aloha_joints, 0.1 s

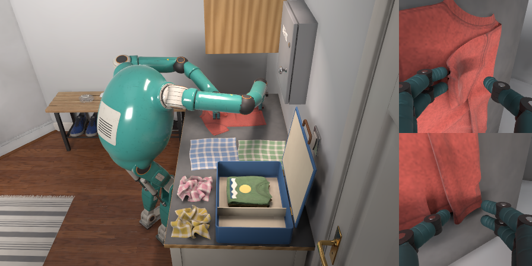R joints 77 73 -59 85 89 -52 -15, 643 -298 40, 42 30 -86, 62 60 51, 41, tips 0 -30 145, 12 29 146, -12 29 146. L joints 122 -13 -95 63 -103 102 143, 409 -164 44, 47 45 -76, 56 51 65, 49, tips 0 33 145, 12 -32 146, -12 -32 146. Torso joints 420. Base. Camera -849 -1404 1187, 54 60 -59, 72 -69 -4
[2.133, -0.224, -1.649, 1.095, -1.800, 1.789, 2.492, 0.39, 0.000, 0.033, 0.145, 0.012, -0.032, 0.146, -0.012, -0.032, 0.146, 1.348, 1.267, -1.035, 1.477, 1.559, -0.902, -0.257, 0.33, 0.000, -0.030, 0.145, 0.012, 0.029, 0.146, -0.012, 0.029, 0.146, 0.420, 0.000, 0.000, 0.000]

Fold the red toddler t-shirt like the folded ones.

[2.139, -0.235, -1.644, 1.083, -1.797, 1.794, 2.491, 0.39, 0.000, 0.034, 0.145, 0.012, -0.032, 0.146, -0.012, -0.032, 0.146, 1.345, 1.277, -1.032, 1.489, 1.562, -0.904, -0.255, 0.32, 0.000, -0.029, 0.145, 0.012, 0.028, 0.146, -0.012, 0.028, 0.146, 0.420, 0.000, 0.000, 0.000]
